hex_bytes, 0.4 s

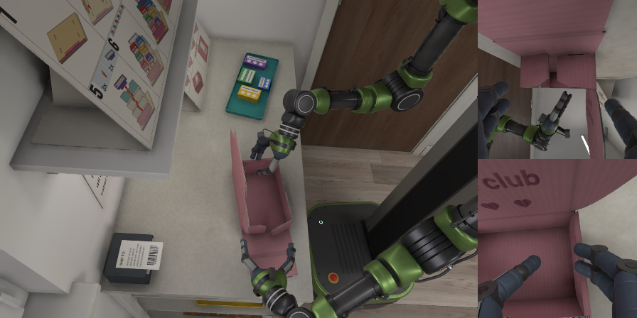R 123 921 597, -48 87 -8, -16 0 99, 39, tips 0 -29 145, 12 28 146, -12 27 146. L 141 938 331, 5 38 92, -99 -7 8, 115, tips 0 67 145, 12 -65 146, -12 -65 147. Base. Camera 1823, 6 83 55, 100 -7 0

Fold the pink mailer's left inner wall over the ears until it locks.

7C478F7F4802779806B088008008008008008008008008008187E37DA82F84287D169800800800800800800800800800800800800
